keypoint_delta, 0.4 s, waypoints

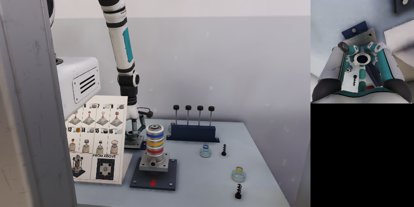R -108 472 914, 0 100 0, -99 0 -10, 25, tips 0 -20 146, 20 -7 146, 12 17 146, -12 17 146, -20 -7 146. Base. Camera 520, 0 34 94, 100 1 0

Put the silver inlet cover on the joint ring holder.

R501500499503499501494499502t500498500i501500500m501502500r499502500l498499500 B500500500
